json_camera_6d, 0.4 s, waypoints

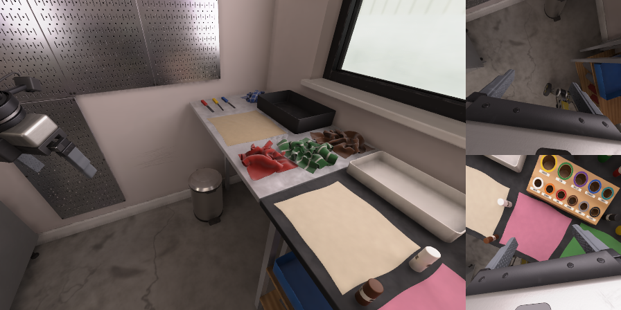R 469 181 165, 12 65 75, 88 28 -38, 110. L -340 26 378, 3 63 77, 99 9 -11, 110. Base. Head 18 36. Camera 451, 0 -81 -59
{"right": {"position": [0.469, 0.181, 0.165], "rotation": [0.452, -0.710, 0.540, 0.884, 0.277, -0.376], "gripper": 0.110}, "left": {"position": [-0.340, 0.026, 0.378], "rotation": [0.138, -0.770, 0.623, 0.990, 0.086, -0.114], "gripper": 0.110}, "base": [0.000, 0.000, 0.000], "head": [0.315, 0.628]}

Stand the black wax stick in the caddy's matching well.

{"right": {"position": [0.470, 0.182, 0.166], "rotation": [0.450, -0.714, 0.537, 0.884, 0.271, -0.381], "gripper": 0.110}, "left": {"position": [-0.340, 0.026, 0.377], "rotation": [0.134, -0.772, 0.621, 0.990, 0.083, -0.110], "gripper": 0.110}, "base": [0.002, 0.000, -0.020], "head": [0.314, 0.629]}
